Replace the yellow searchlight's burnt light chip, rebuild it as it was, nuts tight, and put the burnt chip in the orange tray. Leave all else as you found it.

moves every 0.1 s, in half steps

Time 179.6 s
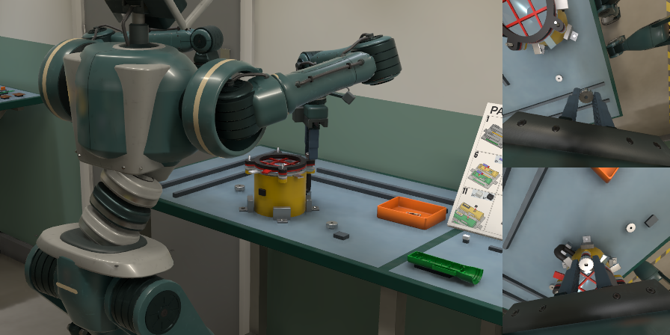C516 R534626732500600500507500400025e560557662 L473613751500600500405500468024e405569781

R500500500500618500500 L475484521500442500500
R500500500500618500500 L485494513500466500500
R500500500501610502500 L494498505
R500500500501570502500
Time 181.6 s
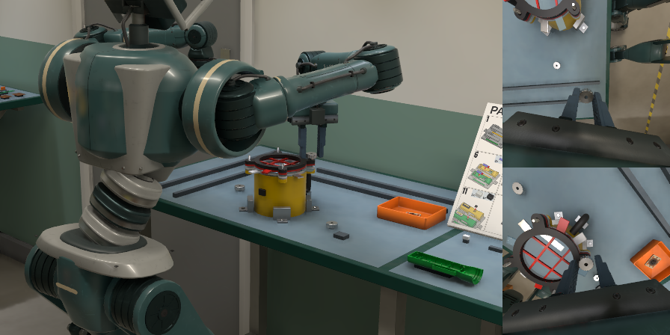C516 R534626732500600500594500534032e561562662 L470612753500600500414500450024e400568781

R498500501500376500500
R500500500500376500500
R500500500500376500500e502504499
R500500500500376500500
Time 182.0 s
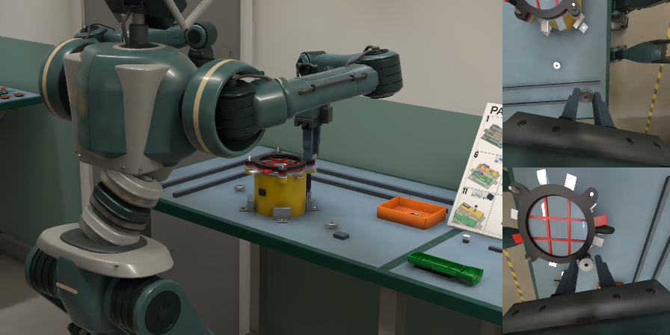C516 R534626732500600500532500595032e561564662 L470612753500600500414500450024e400568781

R500500500500374500500
R500502500499376498500
R502500499499378498500
R500500500500376500500
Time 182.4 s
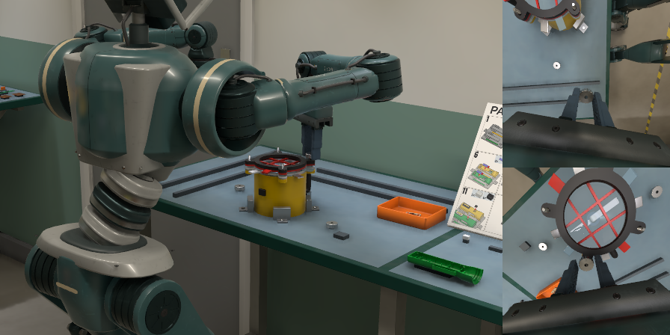C516 R534626732500600500446500584032e561566662 L470612753500600500414500450024e400568781

R500500500500376500500e500500500
R500500500500376500500
R500500500500392500490
R500500500500474500500
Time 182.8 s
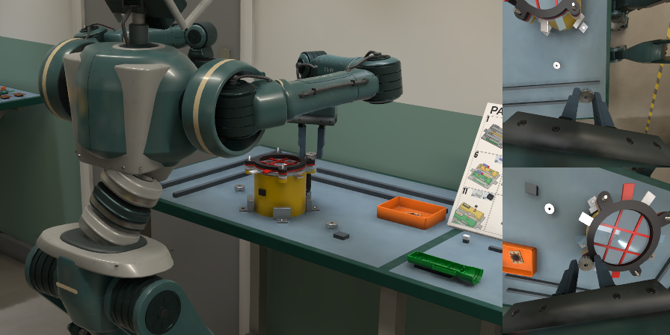C516 R534626732500600500402500521026e562567662 L470612753500600500414500450024e400568781

R500500500500566500500
R500500500500614500500
R500500500500624500500
R500500500500624500500e497486503
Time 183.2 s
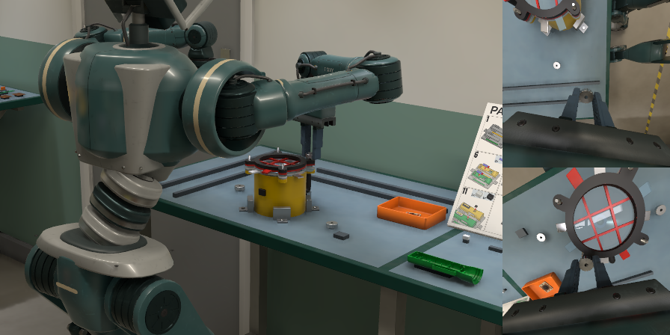C516 R534626732500600500437500578025e562567662 L470612753500600500414500450024e400568781

R500500500500624500500
R500500500500624500500
R500500500501624502500
R500500500501626502500
